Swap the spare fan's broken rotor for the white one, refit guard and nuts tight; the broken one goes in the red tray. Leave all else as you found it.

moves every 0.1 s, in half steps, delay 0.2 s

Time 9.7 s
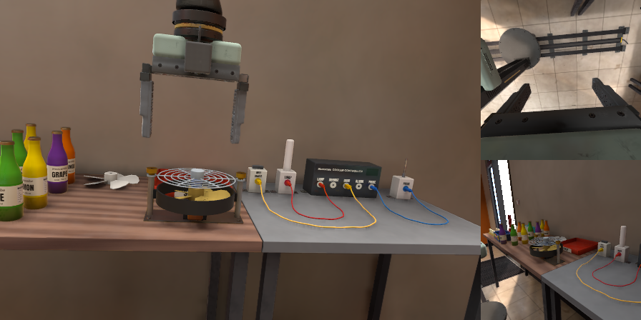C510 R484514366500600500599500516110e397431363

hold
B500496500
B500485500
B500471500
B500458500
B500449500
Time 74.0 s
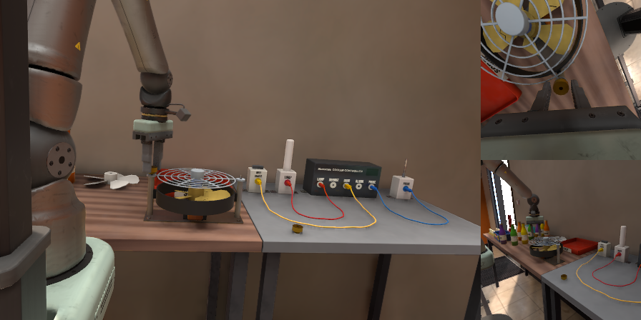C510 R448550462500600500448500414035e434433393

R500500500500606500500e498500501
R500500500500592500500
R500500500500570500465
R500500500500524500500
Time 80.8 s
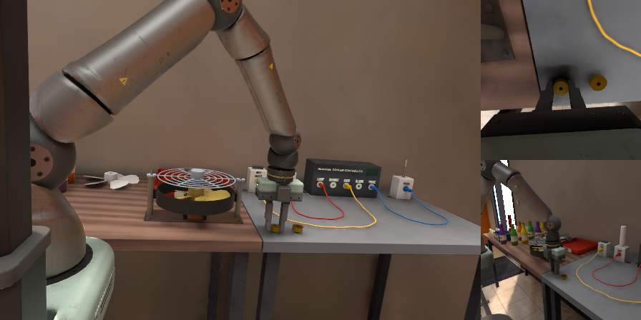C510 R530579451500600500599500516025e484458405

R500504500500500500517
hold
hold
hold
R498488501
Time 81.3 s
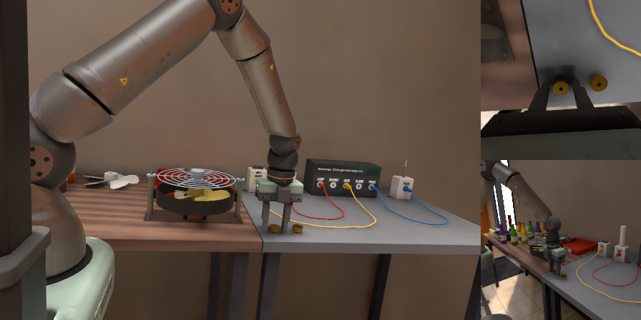C510 R530580451500600500599500516042e485458405

R500468500
R500440500
R500412500
R492394503
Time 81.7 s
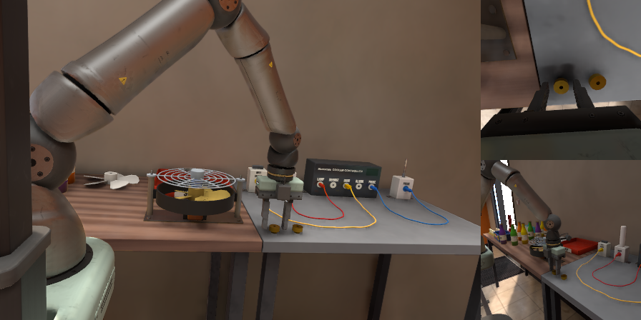C510 R530575451500600500599500516042e482455403

R484388505
R461400512500500500508
R434418519
R412444526
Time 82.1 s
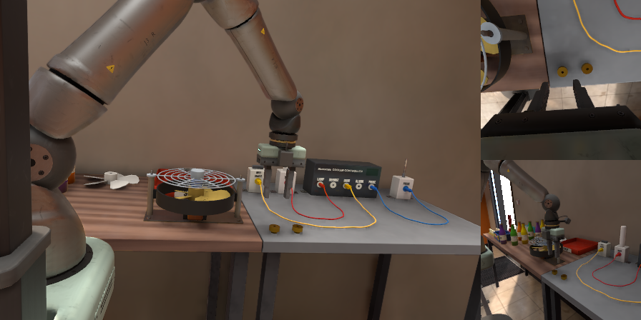C510 R528555452500600500599500516042e474447398

R397474529
R390494530e455480494
R388500531
R390502530
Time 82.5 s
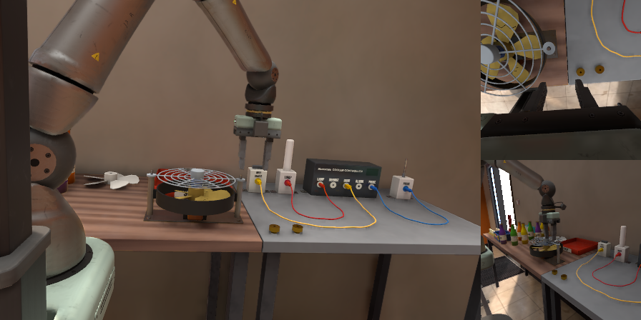C510 R506542458501600500599499516050e458438394

R391506531
R412518526
R445534516
R472538506
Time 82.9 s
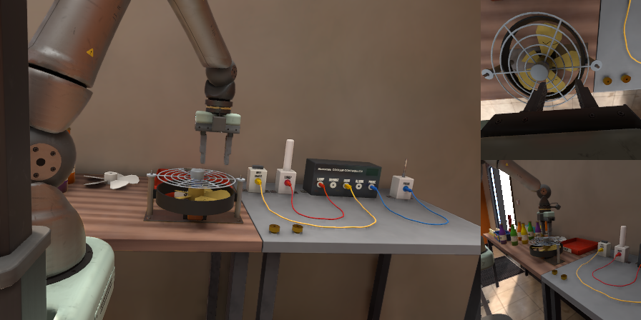C510 R482543465501600500599499516050e450436395

R491530502
R500520500
R503512500
R500506500500500500460
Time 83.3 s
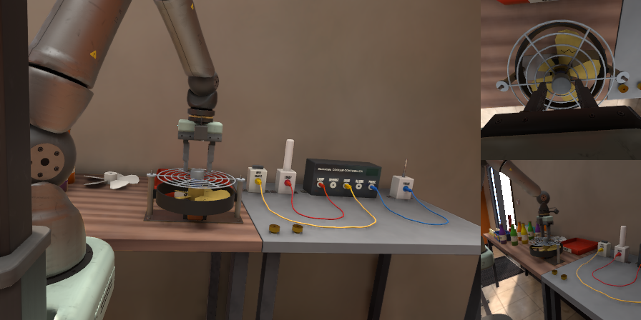C510 R476550466500600500599500516050e451438398

R500502500500500500460
R500500500500500500462
hold
hold
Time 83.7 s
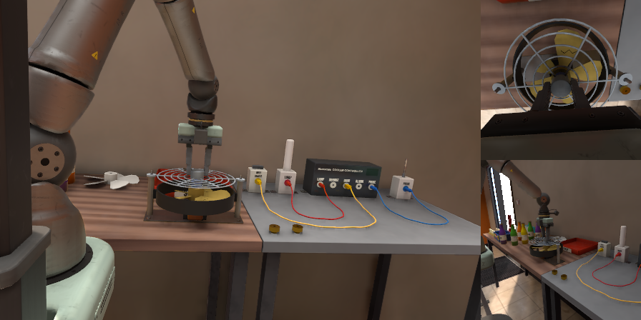C510 R476551466500600500599500516034e452438398

hold
R501488502
R500474500
R493466498500496500500
R478464494500488500500
R443472487500478500500
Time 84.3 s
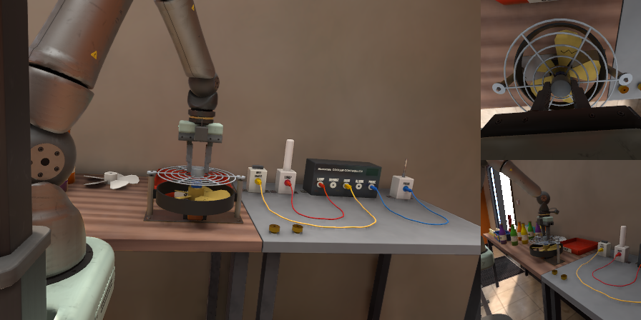C510 R476547466500600500599500517034e450437396

R412484479500468500500
R396494475500464500500
R391498474498464501500
R391498474498466501500
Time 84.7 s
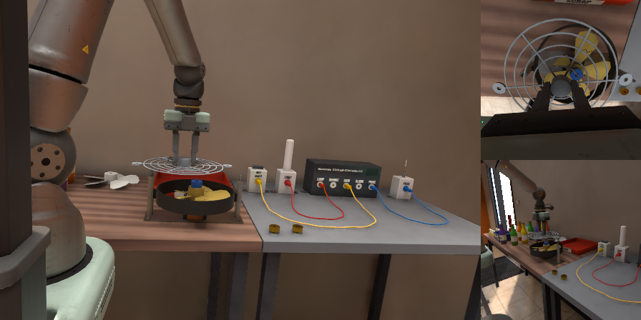C510 R465543464501600500595499532034e444434391

R390498473500466503500
R390500473501464502500
R391502474500464500500
R392508476498462501500
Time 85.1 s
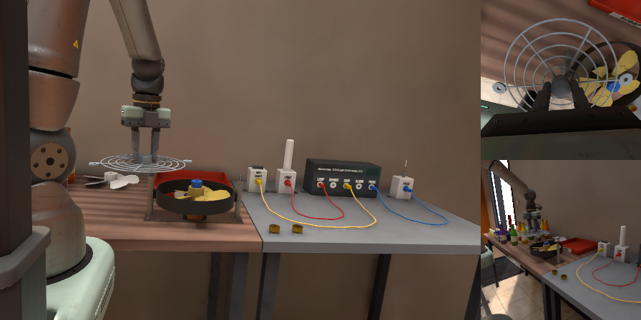C510 R440542457500600500582500557034e434431384

R403524477498462501500
R438562484500468500500
R472596493501476502500e531520579
R493608500500488503500
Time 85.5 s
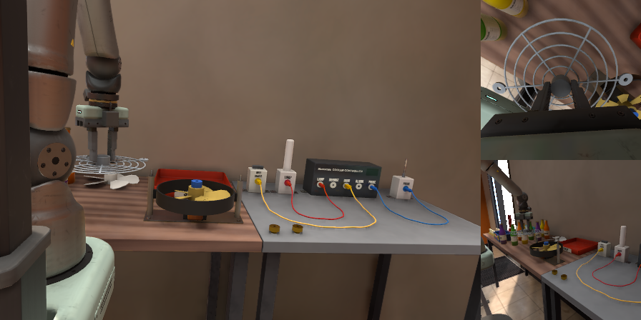C510 R415547451501600500560500580034e430431386

R500602500
R499582498
R502558499
R503536500502500499500
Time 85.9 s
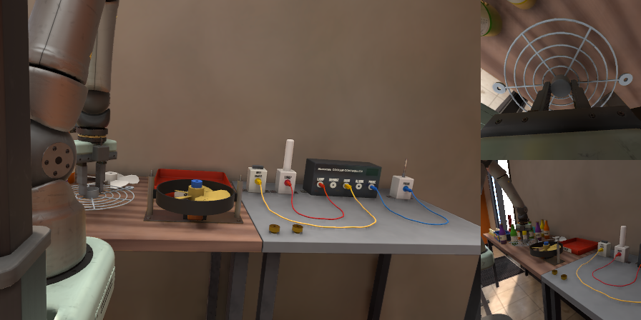C510 R413568451499600499553501585034e436436402

R500522500
R500514500
R500508500
hold
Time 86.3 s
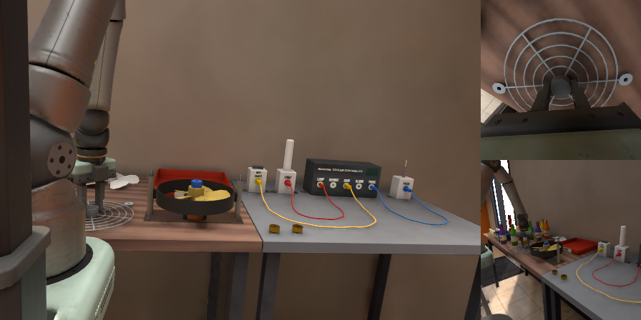C510 R413578451500600500553500585034e435441412

hold
R500502500500500500516
hold
hold
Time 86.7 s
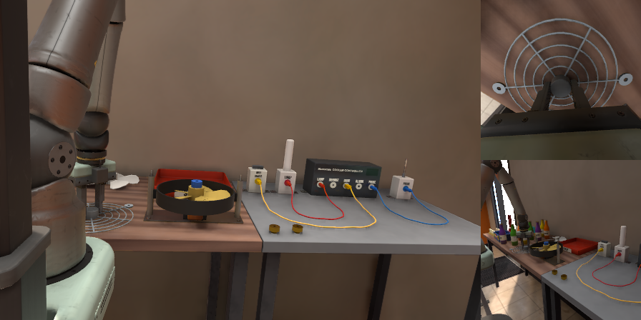C510 R413578451500600500553500585034e435441412

hold
R500490500
R500472500
R503446500500504500500
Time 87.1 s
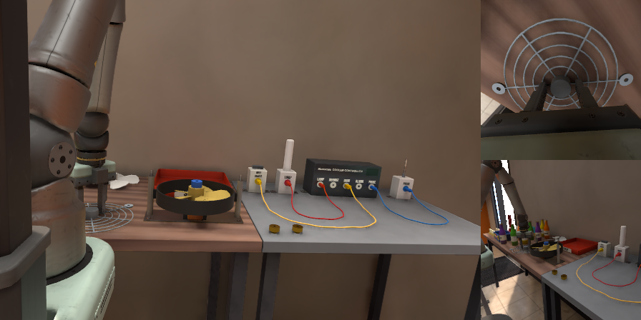C510 R413578451500600500553500585050e435441411

R501424502500514500500
R501418502500538500500
R504426499500572500500
R508436501498594501500
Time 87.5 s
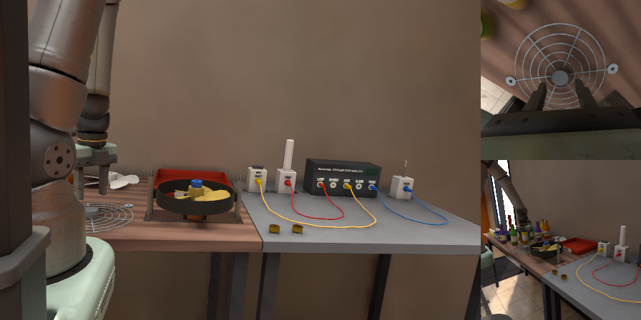C510 R413563451500600500565500576050e434434397

R515444504498598501500
R522452506500598500500
R528458507500600500500
R534464509499600498494
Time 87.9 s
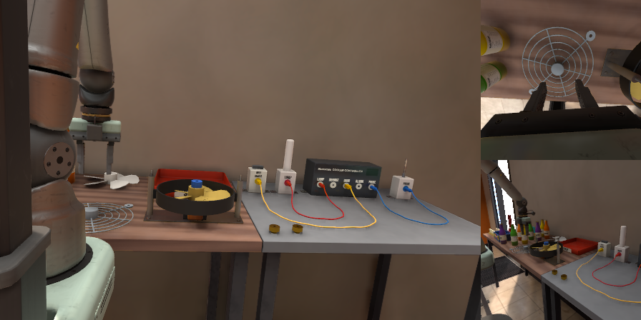C510 R417550452500600500599500511050e430431385

R543472510499598498500
R552482513500598500500
R561490515500600500500
R565496517500600500500
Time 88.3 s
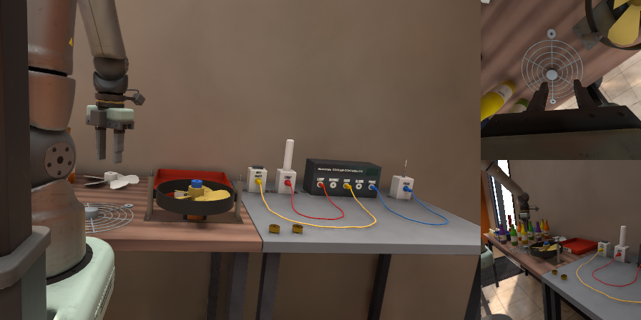C510 R426543454500600500579500439044e430430382

R568500517500600500500
R570500517500600500500
R570500517499598498500
R572500516499598498500
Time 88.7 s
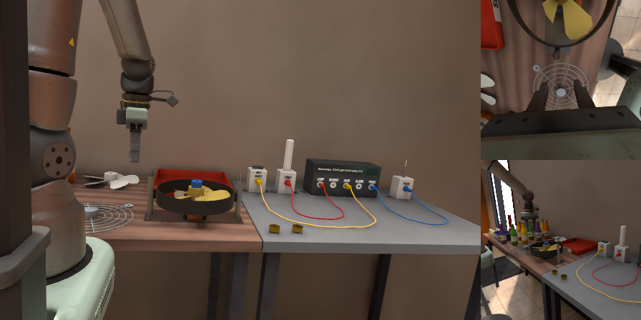C510 R439543457499600500523500403044e432431384

R570500517502600499500e524506519
R569500516502600499500
R569502516500598500500
R566504518500598500500
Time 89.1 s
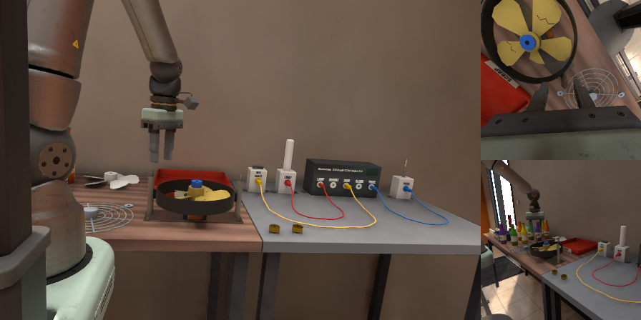C510 R455543461500600500448500414044e436432389

R565506517499600498500
R558512514499598498500
R548518511502592499500
R534520509502578499500
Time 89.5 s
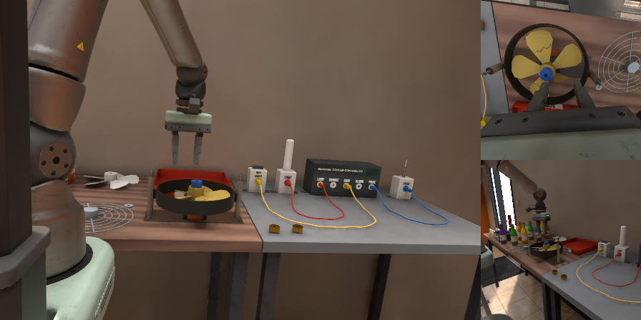C510 R472544465499600499401499484044e442435397

R518520504499556498500
R507514502499532498500
R503506500
hold
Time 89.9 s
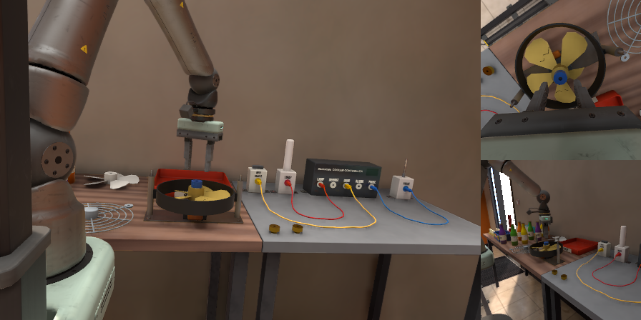C510 R477548466500600499404500527044e443437401

R499500498500500500500
hold
R500500500
R500508500
